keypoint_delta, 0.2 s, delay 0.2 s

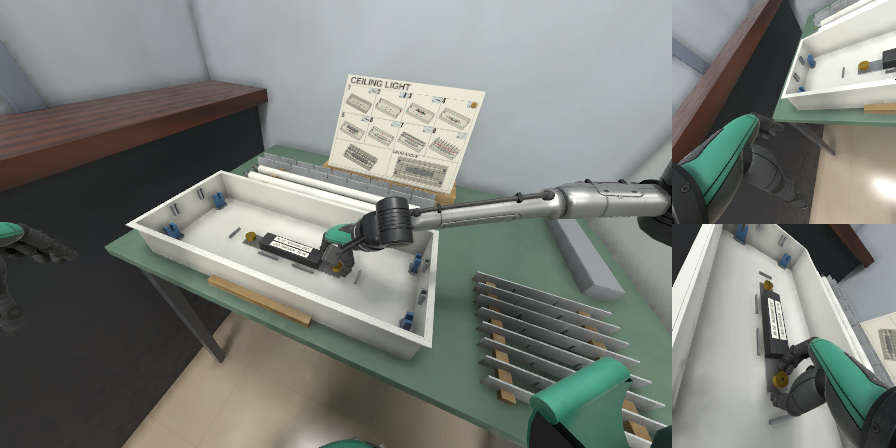R 26 409 329, 1 100 0, -60 1 80, 32, tips 14 23 124, 23 70 126, 6 70 125, -10 42 62, -22 40 57. L -393 293 180, 0 100 0, 32 0 -95, 96, tips 15 12 123, 21 -106 124, 4 -106 125, -13 -107 122, -28 -104 102. Base. Head -19 31. Camera 434, 4 65 76, 100 -6 0

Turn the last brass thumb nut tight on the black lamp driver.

R501500501517500525482500479t500500500i500500500m500500500r500500502l500500503 L500500500500500500500500500 B500500500
